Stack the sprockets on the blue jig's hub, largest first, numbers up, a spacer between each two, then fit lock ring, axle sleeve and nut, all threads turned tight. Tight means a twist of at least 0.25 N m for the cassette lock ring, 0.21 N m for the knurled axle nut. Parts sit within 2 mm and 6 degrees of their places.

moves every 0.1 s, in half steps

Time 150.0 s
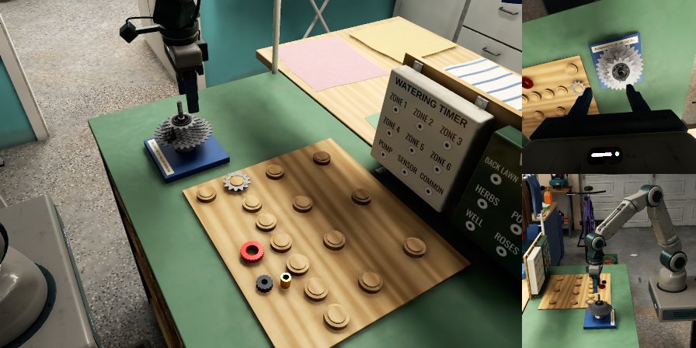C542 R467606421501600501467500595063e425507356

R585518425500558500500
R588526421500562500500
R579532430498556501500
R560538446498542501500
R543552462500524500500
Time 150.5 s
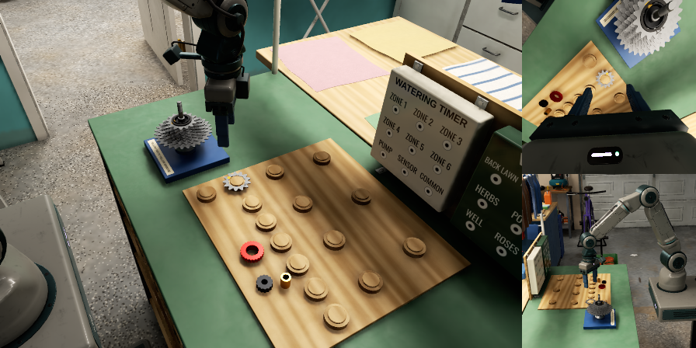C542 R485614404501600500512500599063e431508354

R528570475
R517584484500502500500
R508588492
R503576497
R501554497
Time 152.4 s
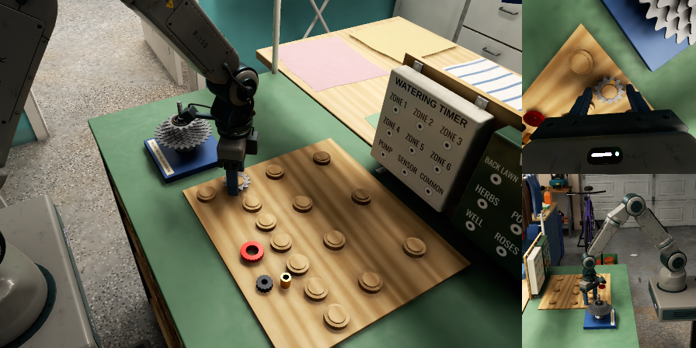C542 R489641401501600500514500599063e444517364

R500500500
R500500500500500500482
hold
hold
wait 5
R500484500500498500500
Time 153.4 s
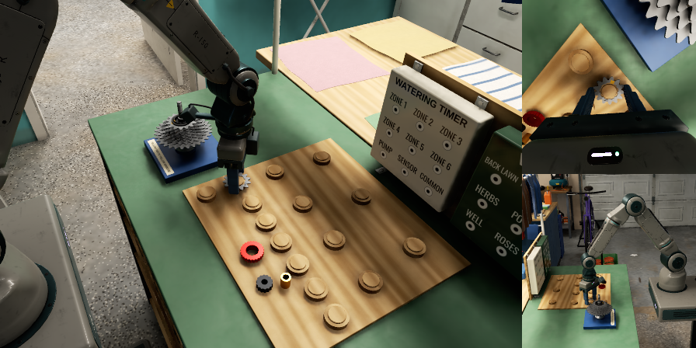C542 R489641401501600500514500599053e444517364

R500466500500492500500
R500436500500480500500
R500412500498468501500
R499386503496456502500
R491376508497446503500
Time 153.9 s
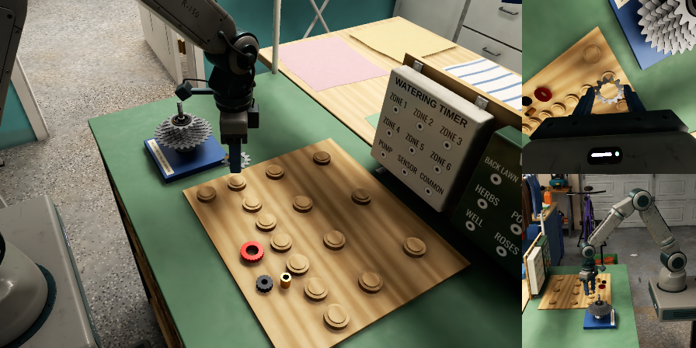C542 R489623402501600499493501600053e437511356

R473384523497442503500
R454406539497440503500
R430438565497438503500
R414468580497440503500
R405492584498444505500
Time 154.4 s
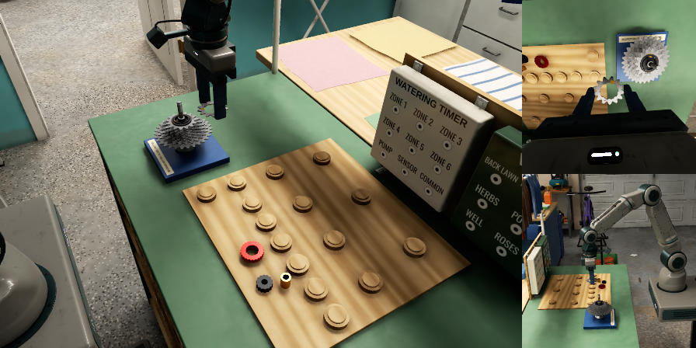C542 R475603413499600497444502583053e428506353

R408508580500450504500
R427524564500462504500
R450538545501476502500
R472556527
R486566513
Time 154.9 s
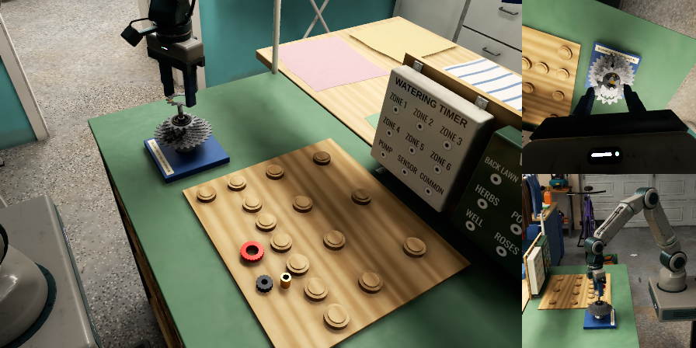C542 R459610428498600495422502563053e429510361

R495558504500500500500
R498540501
R500518500
hold
hold
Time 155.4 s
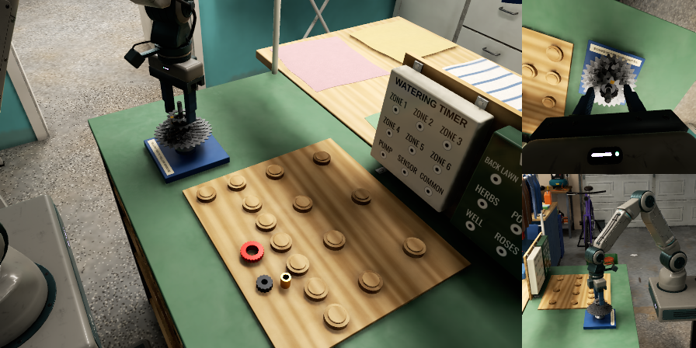C542 R459619429498600495422502563053e431512365

R500500500
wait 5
R500502500
R502506499
R502510499
R502508499
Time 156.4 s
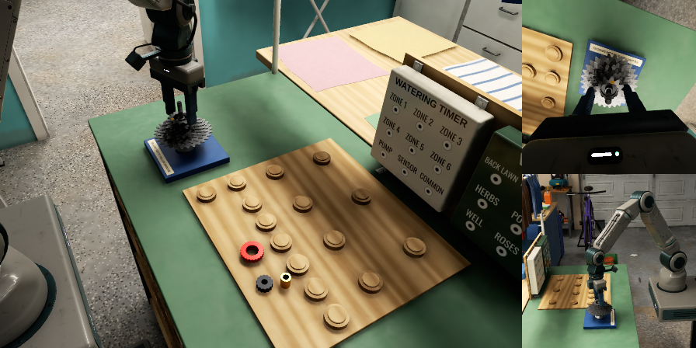C542 R459620429498600495422502563053e432512365

R500506500
R499502498
hold
R498500496
R498500496502500499500
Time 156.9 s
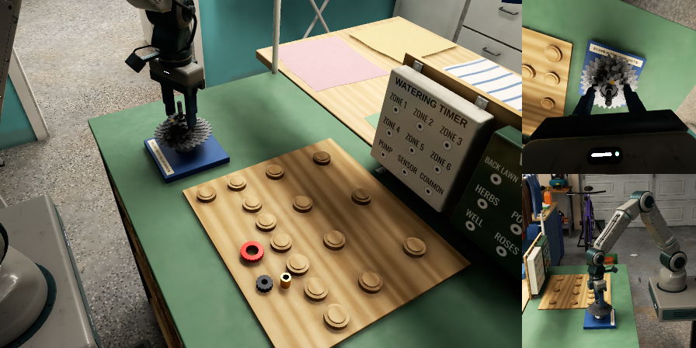C542 R459621429498600495422502563053e432512365

R499500498504500498500
R500502500506500498500
R501502502507500497500
R501502502507500497500
hold
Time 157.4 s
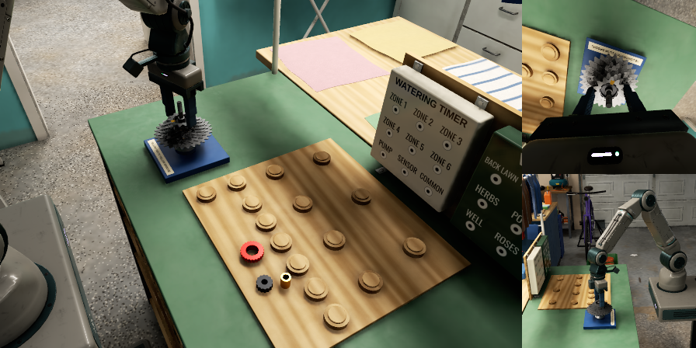C542 R459621429501600501422500563053e431511363

hold
hold
hold
R500500500500500500510
hold
hold
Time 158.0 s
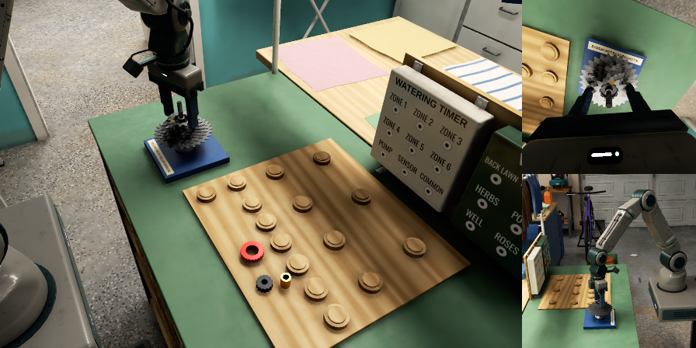C542 R459621429501600501422500563063e431511363

hold
R500490500
R500470500
R504446494
R509426485
R520432465500496500486
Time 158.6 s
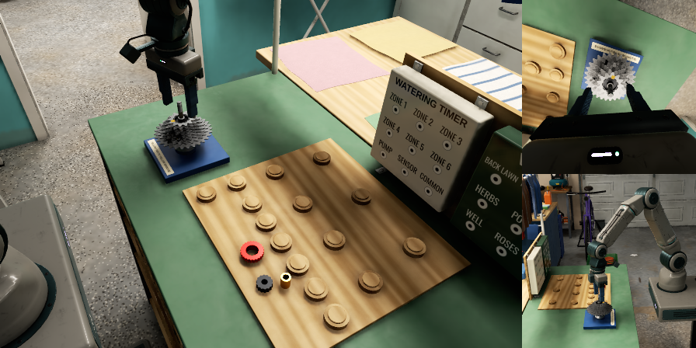C542 R459611428501600501422500563063e428508359

R532458438500492500500
R547492411498488501500
R557514393498484501500
R564524384500480500500
R565526381500478500500
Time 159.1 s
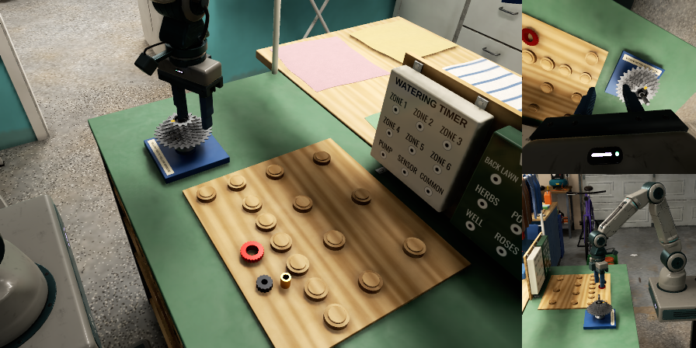C542 R471609406501600501416500554049e425504346

R564526379499476498500
R562526380497476499500
R564526379497476499500
R564528379500478500500
R562534385500480500500
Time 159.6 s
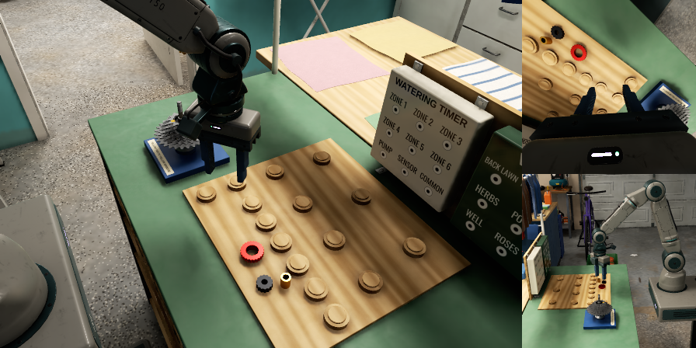C542 R487616375501600501406500535049e428503338

R556546396499482498500
R544562418499486498500
R529576446
R516574471
R507556491
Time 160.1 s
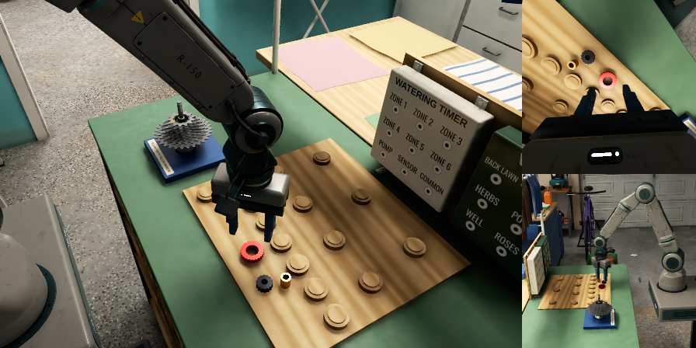C542 R496630357501600501404501526049e441508336

R501532497
hold
hold
hold
hold
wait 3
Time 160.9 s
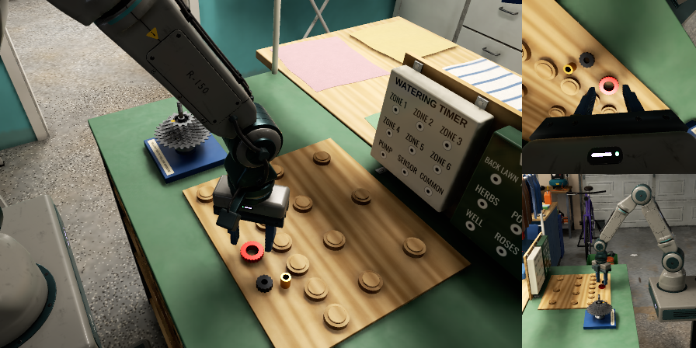C542 R497635356501600500404501526049e444509337

R500514500
R500528500
R500532500
R500524500
R500512500
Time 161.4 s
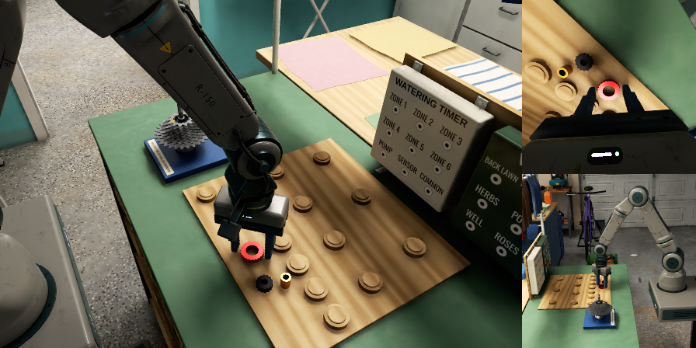C542 R497641356501600500404501526049e448511338

hold
hold
R500500500500500500460
R500500500500500500460
R500500500500500500490
R500500500500500500490
R500500500500500500490
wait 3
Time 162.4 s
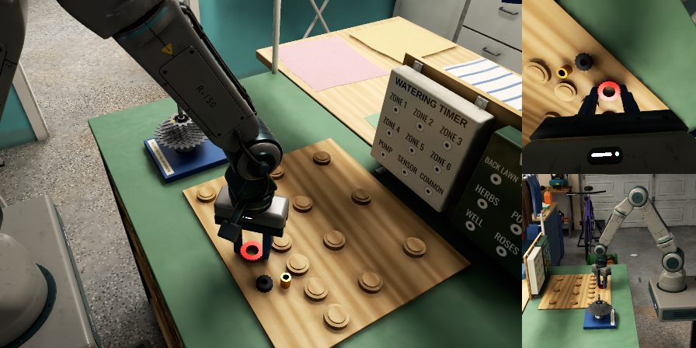C542 R497641356501600500404501526040e448512338

R500488500500498500500
R500474500500492500500
R500450500500478500500
R500430500498462501500
R502408499498444501500
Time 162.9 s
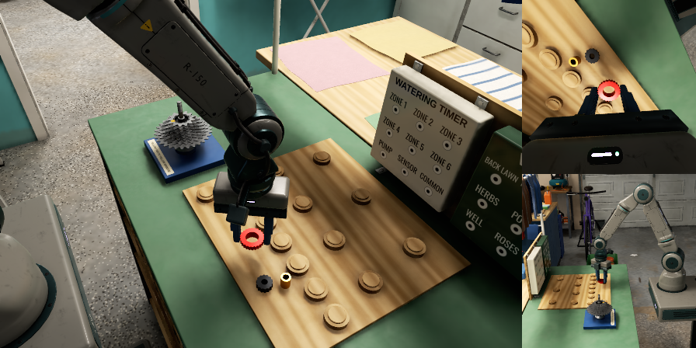C542 R497630356501600500400501507040e442508335

R500392500500430500500
R496388506500422500500
R492394517500420500500
R483410536498420501500
R474424550498420501500
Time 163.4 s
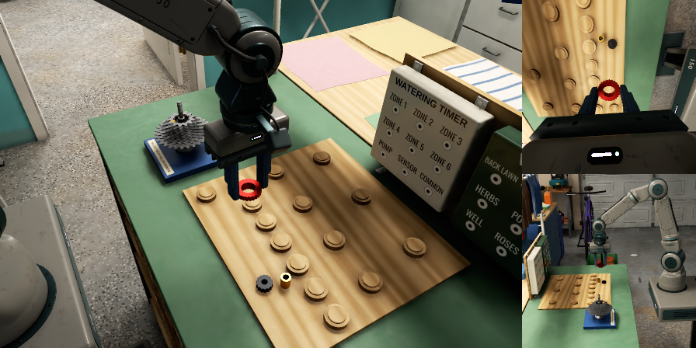C542 R494604361501600500418501443040e426502331

R465446565500420500500
R460464576501420502500
R456484582499420503500
R455496584498420501500
R455502584500420500500
